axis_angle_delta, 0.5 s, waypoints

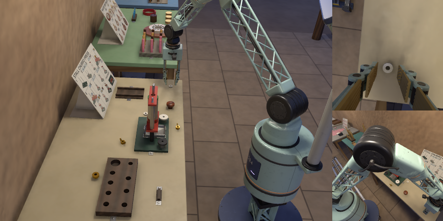R 381 -726 48, 0 0 -100, 96 -27 0, 48. Base. Camera 932 1166 1185, -22 -79 -57, -97 24 4

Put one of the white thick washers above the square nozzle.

position: 0.0 0.0 -2.4; rotation: -0.22 -0.74 -0.64 0.3
base: 0.0 0.0 0.0
